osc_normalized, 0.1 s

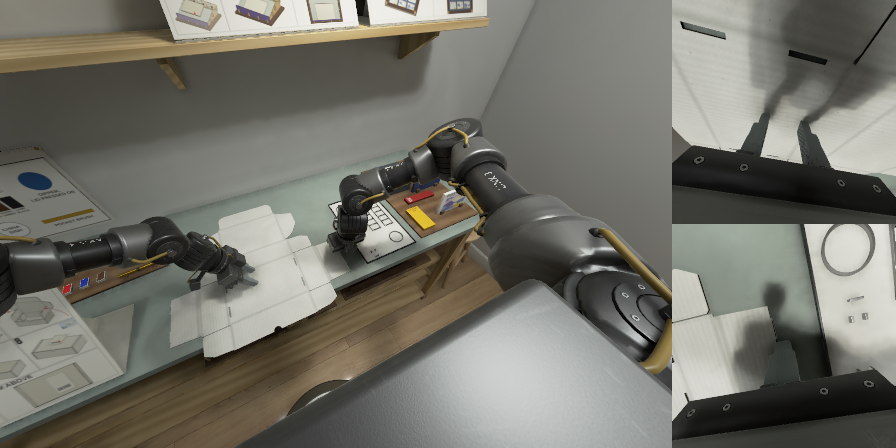R 520 -243 14, 26 -1 -97, 1 -100 1, 0. L 546 61 18, 0 -42 -91, 100 1 0, 40. Base. Head -25 48. Camera 117 -34 651, 61 -28 -74, -42 -91 0

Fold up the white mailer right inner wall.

[0.000, -0.003, 0.037, 0.058, -0.011, -0.001, 1.00, 0.000, 0.000, 0.000, 0.000, 0.000, 0.000, 0.27, 0.000, 0.000, 0.000, 0.000, 0.000]
